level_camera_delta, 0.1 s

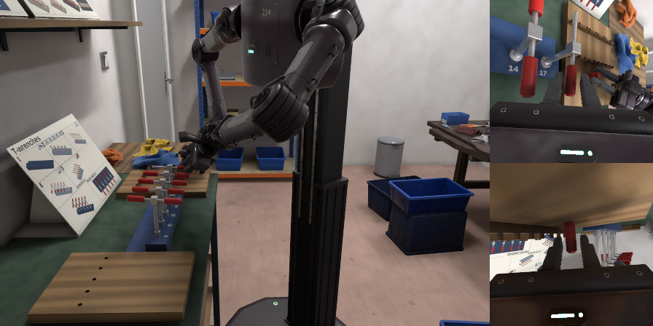R -232 510 1306, -43 45 -78, 88 0 -48, 27. L -191 431 1149, -59 65 47, 2 -57 82, 26. Base. Camera 568, 0 34 94, 100 1 0

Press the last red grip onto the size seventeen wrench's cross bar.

R500500500500500500473 L500501500500500500474 B500500500
